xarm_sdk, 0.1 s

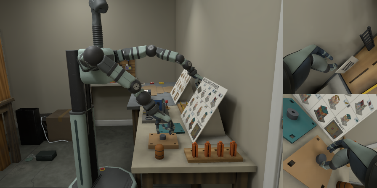R 522 -373 857, 0 1 -100, 99 14 0, 44, tips 13 11 105, 20 67 106, 5 67 105, -8 33 56. L 724 267 948, -1 0 -100, -99 -17 1, 8, tips 12 -25 105, 13 -53 105, 6 -37 62, -8 -34 55. Base. Camera 627 -1350 1267, -21 95 -22, 98 21 -4
right.set_servo_cartesian([521.8, -372.9, 856.6, -179.8, -0.7, 98.3])
right.set_gripper_position(459)
right.move_thumb(12.8, 11.1, 104.8)
right.move_index(19.5, 67.0, 105.6)
right.move_middle(5.1, 67.4, 105.2)
right.move_ring(-8.3, 33.4, 55.9)
left.set_servo_cartesian([723.6, 267.1, 948.3, 179.2, -0.1, -80.2])
left.set_gripper_position(81)
left.move_thumb(12.4, -24.8, 104.8)
left.move_index(12.9, -53.4, 105.3)
left.move_middle(5.7, -36.8, 62.0)
left.move_ring(-8.4, -33.8, 55.1)
base.move(0.0, 0.0, 0.0)

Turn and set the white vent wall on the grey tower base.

right.set_servo_cartesian([521.3, -372.7, 857.0, -179.8, -0.7, 98.3])
right.set_gripper_position(467)
right.move_thumb(12.7, 11.1, 104.7)
right.move_index(19.5, 66.7, 105.6)
right.move_middle(5.1, 68.0, 105.3)
right.move_ring(-8.3, 33.4, 56.2)
left.set_servo_cartesian([724.3, 267.5, 913.5, 179.7, -0.1, -80.1])
left.set_gripper_position(80)
left.move_thumb(12.4, -24.9, 104.8)
left.move_index(12.5, -54.1, 105.3)
left.move_middle(5.7, -36.8, 62.1)
left.move_ring(-8.3, -33.8, 55.2)
base.move(0.0, -0.1, 0.0)
